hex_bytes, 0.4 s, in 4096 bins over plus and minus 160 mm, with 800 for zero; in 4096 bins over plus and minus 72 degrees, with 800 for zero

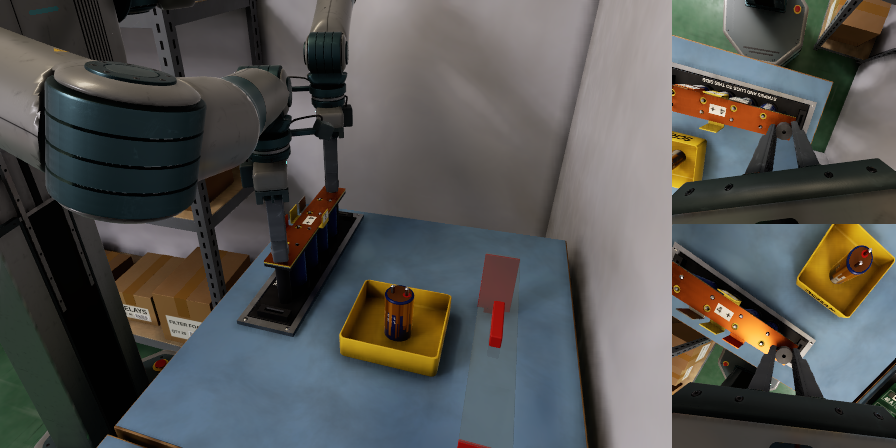R -108 438 656, 0 100 0, 12 0 -99, 28. L -24 437 898, 0 100 0, -8 0 100, 27. Base. Camera 557, -2 52 86, 100 3 0

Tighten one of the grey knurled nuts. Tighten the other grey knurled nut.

8007FA8037F3806D4EFFF8007FF8027FF800D4AFFF800800800
